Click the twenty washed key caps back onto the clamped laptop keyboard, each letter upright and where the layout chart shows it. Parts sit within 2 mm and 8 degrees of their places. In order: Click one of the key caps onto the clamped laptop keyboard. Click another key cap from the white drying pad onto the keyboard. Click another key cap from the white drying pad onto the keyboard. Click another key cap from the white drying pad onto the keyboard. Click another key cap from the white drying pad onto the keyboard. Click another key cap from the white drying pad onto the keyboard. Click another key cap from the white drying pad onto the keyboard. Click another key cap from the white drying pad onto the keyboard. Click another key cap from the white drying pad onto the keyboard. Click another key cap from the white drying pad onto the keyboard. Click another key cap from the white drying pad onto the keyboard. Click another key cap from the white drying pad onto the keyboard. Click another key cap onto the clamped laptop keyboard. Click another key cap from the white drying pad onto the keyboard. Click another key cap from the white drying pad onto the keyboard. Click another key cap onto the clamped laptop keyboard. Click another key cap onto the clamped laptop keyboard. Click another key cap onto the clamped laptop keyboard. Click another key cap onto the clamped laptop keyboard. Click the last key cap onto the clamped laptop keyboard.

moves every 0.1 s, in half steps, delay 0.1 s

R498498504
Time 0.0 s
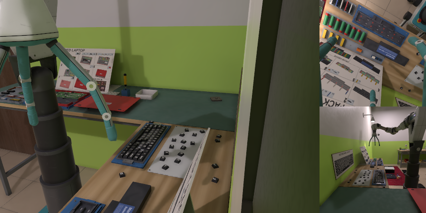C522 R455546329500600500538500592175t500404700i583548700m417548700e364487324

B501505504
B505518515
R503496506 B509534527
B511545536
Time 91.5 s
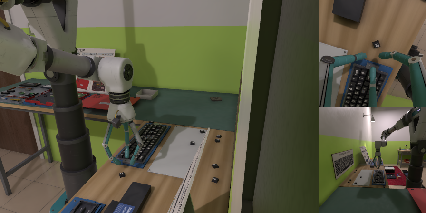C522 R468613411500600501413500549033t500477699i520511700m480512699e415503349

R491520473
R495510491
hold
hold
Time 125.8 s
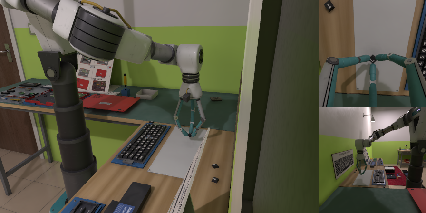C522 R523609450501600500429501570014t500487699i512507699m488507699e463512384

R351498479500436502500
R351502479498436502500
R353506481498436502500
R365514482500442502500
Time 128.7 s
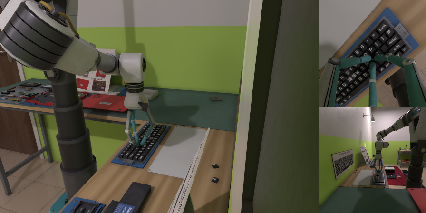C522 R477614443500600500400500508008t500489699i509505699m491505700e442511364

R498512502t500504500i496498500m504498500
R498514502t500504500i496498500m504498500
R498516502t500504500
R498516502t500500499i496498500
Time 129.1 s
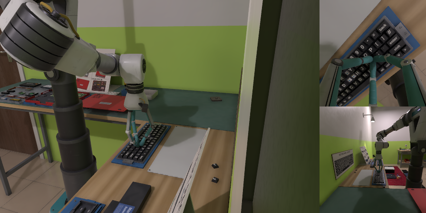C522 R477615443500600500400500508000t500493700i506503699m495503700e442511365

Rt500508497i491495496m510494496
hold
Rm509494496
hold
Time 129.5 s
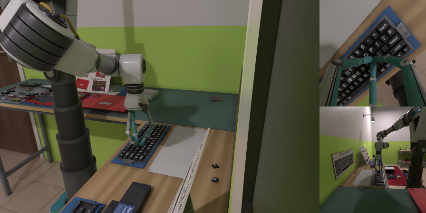C522 R477615443500600500400500508000t500494699i505503699m496503699e443511365

hold
R496492502t500505498i493496498m507495498
R497474510t500500499i498499499m501498499
R503464540498504500500t500495500i504502500m495502500
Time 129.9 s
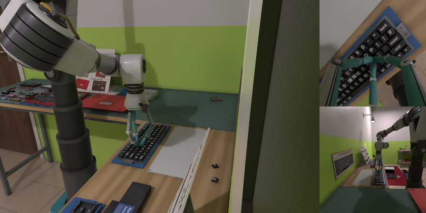C522 R477615443500600500400500508000t500494699i505503699m496503699e443511365

R509460577500508500500t500493501i505503501m493503501e553498540
R516472617500512500500t500495501i505503501m495503501e577518573
R521484643500514500500
R523494656500516500500
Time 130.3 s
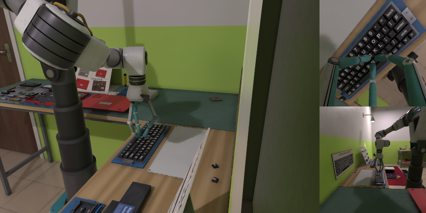C522 R479610455500600500401500512011t500488700i511506699m490506700e449512370

R523496662500518500500
R523498664500518500500
R525496662500516500500
R522498648500516498500
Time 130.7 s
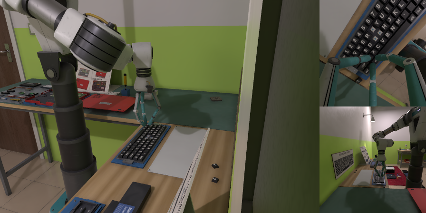C522 R483610480500600500402500521012t500488700i511506699m490506700e463519390

R517498629500514498500
R511500595
R507502562500506500500
R504504532
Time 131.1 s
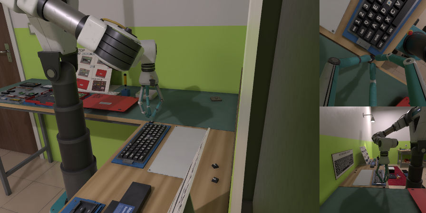C522 R486610500500600499404500528012t500488700i511506699m490506700e471523410

R500502514502502500500
hold
hold
hold
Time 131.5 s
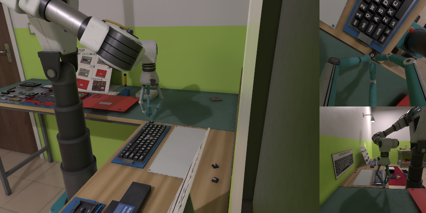C522 R486610502500600500404500529012t500488700i511506699m490506700e471524413

hold
R500514502t500505500i496498500m505497500
R500528502
R498536502t500505500i496498500m505497500
R498532502t500505500i496498500m505497500
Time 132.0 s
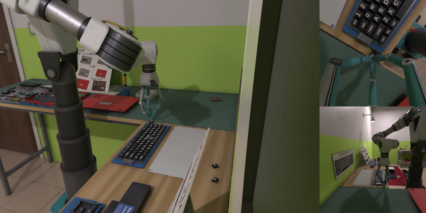C522 R486612502500600500404500529004t500492700i508505700m493504700e471525413

R498526502t500505500i496498500
R496520502t500502499i499499499m502499499
R485512510t500506497i493496497m508495496
R476504519
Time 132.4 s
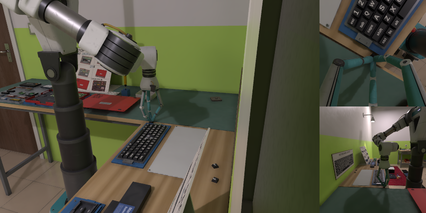C522 R486617502500600500404500529000t500494700i506504700m495504701e470527414

R472502519t500511496i488493495m513492495
R478502517t500520492i476487489m525486488
R485496510t500529486i466481480m535479479
R491492505
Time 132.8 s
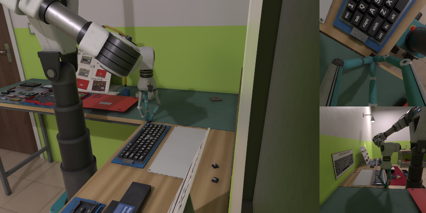C522 R483617505500600500404500529000t500495699i505502699m497502699e469528416

R494490503t500528487
hold
hold
hold
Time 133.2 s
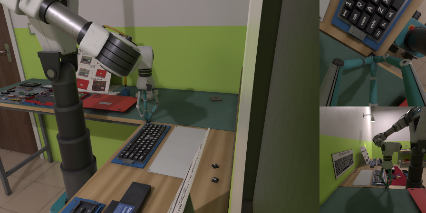C522 R482616505500600500404500529000t500497698i505502699m497503699e470528416

hold
R500498502t500523489i471483483m530481482
Rt500506496i488493493m512492492
R502498502t500486500i508506499m490505499
Rt500480501i516510501m482510501
Rm484510502
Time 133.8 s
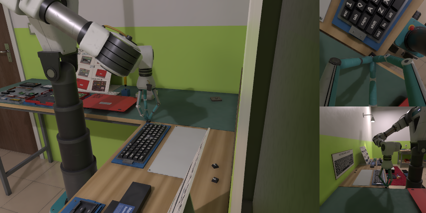C522 R482616505500600500404500529007t500488698i508505697m493505698e470528416

hold
Rm498501500
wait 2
R500500500498496500500t500501500i500499500m500499500
R502504498498494500500
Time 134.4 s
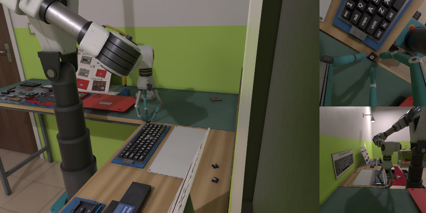C522 R483616505500600500404500529035t500476699i521512700m480512700e470528416

R502514498
R502520500500496500500
R500518502
R498510502
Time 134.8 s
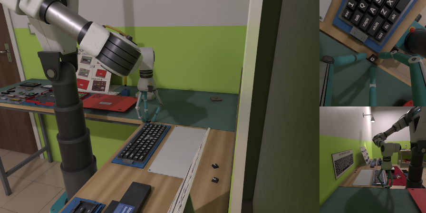C522 R483618504500600500404500527034t500477699i521511700m480512700e470528416

hold
Ri499500500
hold
Ri499501500
Rt500505500i495498500m505498500
Rt500510500i490495500m509495500
Rt500502500i496498499m504498499
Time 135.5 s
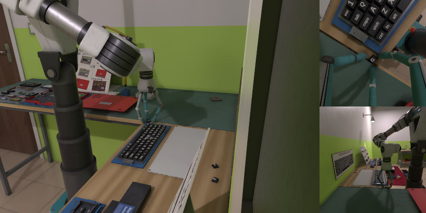C522 R483619504500600500403500526031t500478699i519511699m480511699e469529416

Rt500502500i496498499m504498499
Rt500502499i497498499m504498499
hold
hold
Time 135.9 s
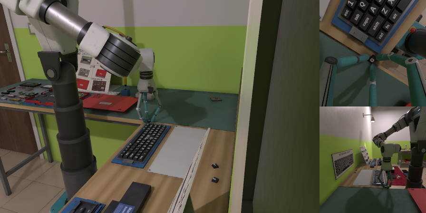C522 R483619504500600500404500526017t500484699i512507698m488507698e469529416

hold
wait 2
R500482498
R499464490500498500500
R500456462500494500500
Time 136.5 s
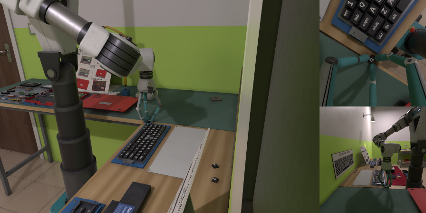C522 R483618504500600500404500526015t500485699i512506699m488507699e469529416

R500462430500488500500
R500468395500482500500
R499470371500478500500
R499476357498474500500i498500500
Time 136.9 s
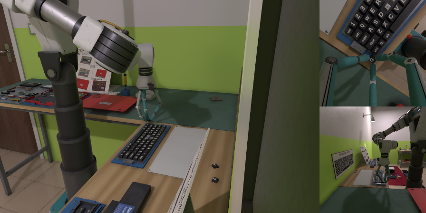C522 R483612493500600500402500520015t500485699i512506699m489507699e469524406

R497486353498474500500
R498502365498476500500
R498512383500480500500t500501500i499499499
R498522418500484500500
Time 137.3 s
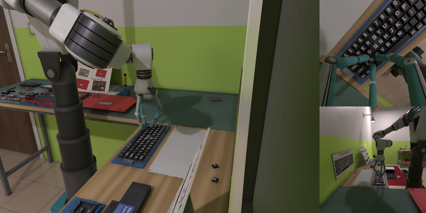C522 R483611470500600500400500506015t500485699i511507699m488507699e462516386

R498524452
R498518480498496500500
hold
R500504500
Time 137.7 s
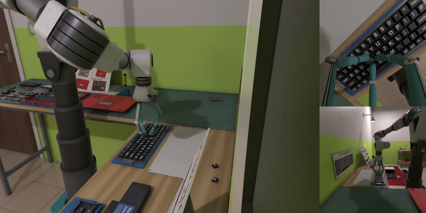C522 R483614461500600500400500501015t500485699i512507698m488507699e457514378

hold
hold
hold
Ri499500500m501499500
Rt500499500i500500501m500500501
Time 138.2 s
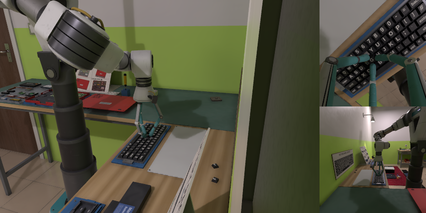C522 R483615461500600500400500501015t500485699i512507698m488507699e457515379

Ri501500500m499501500
Rt500498500i502501499m498501499
Rt500498500i502501499
Ri503502500m497502500
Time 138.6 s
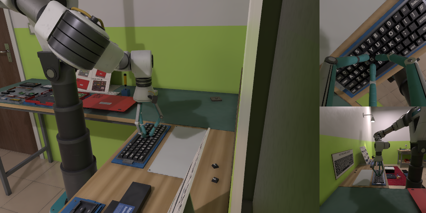C522 R483615461500600500400500501017t500484699i512507698m487507699e457515379

Ri502502501
Rt500499500i502501501m498501501
R498496502t500503501i498499501m502498501
R500494502
R500492502t500504500i496498500m504498500
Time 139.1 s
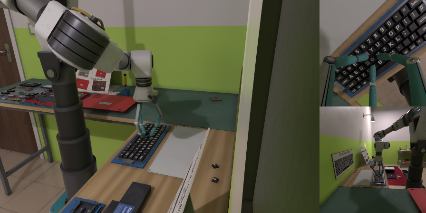C522 R483615461500600500400500501022t500482699i515509699m485509699e457515379

R500492502t500506500i496498500m505498500
Ri496498500m504498500
R498498502t500505500i496498500m504497500
R498502502t500505500i496498500m504497500
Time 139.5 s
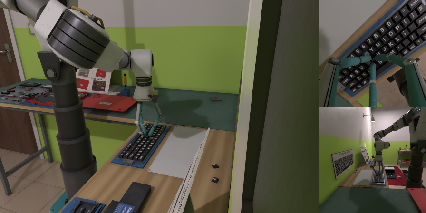C522 R483614461500600500400500501009t500490700i510506699m490506700e457514379

R498508502t500505500i496498500m504497500
R498514502t500505500i496497500m505498500
R498516502i496497500m504498500
R498516502t500505498i495496498m506496498
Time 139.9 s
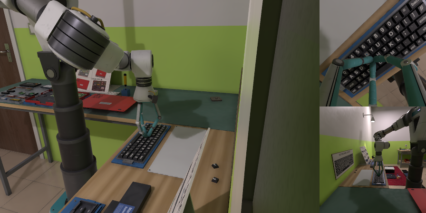C522 R483615461500600500400500501000t500495700i506504700m494504700e457515379

R498516502t500516493i482489491m519489491
Rt500525488i470482483m530482483
Rt500528487i467480481m534479480
Rm533479481
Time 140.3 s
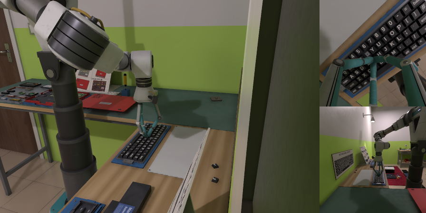C522 R483615462500600500400500501000t500497699i505503699m496504699e457515379

hold
R498510498t500526488i468481482m532480482
R498492496t500518492i476486488m523485488
R505472491500506500500t500502497i493495496m506494496
R529460472500524500500t500491501i505502501m494502501
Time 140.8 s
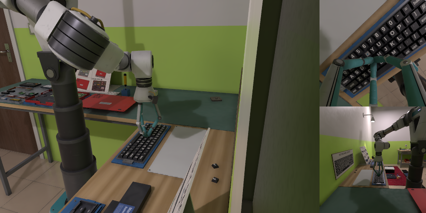C522 R483615462500600500400500501000t500497699i504503699m497504699e457515379

R559456453500546498500t500491501i506503501m493503501
R588468429500568498500
R610482412500584498500e483478472
R623492403500594498500i501501500
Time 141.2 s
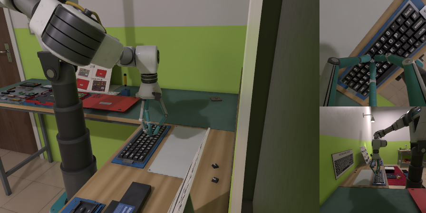C522 R491610455501600500402501520011t500488699i510505699m490506700e455511375

R629496398500598498500
R631496398500598498500
R631496396500598496500
R629496396502598496500
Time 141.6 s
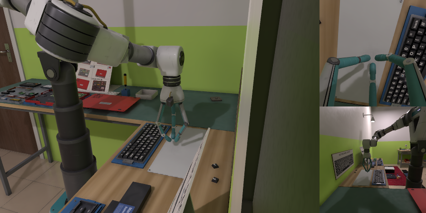C522 R511609439501600499425501566012t500487699i511506699m489506700e453510373

R627496398502598496500e518500518
R616496408502590496500e525500525
R601498420500578496500
R574502441500556498500
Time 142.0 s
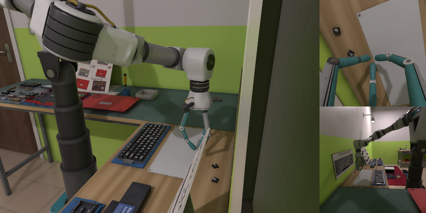C522 R531609423502600500470501595012t500487699i511506699m489506700e456510375

R546506464500536498500
R522506481
hold
hold
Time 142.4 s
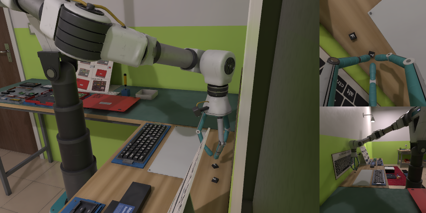C522 R541610415502600500495501600012t500487699i511506699m489506700e459510379

R498498502498502498500
R498498502
hold
R498498502500500500500
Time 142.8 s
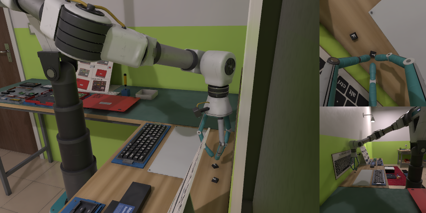C522 R542610414503600499496501600012t500487699i511506699m489506700e459511379

R498506502t500505500i496498500m505497500
R500520502
R500530502t500505500i496498500m505497500
R500534502t500505500i496498500m505497500
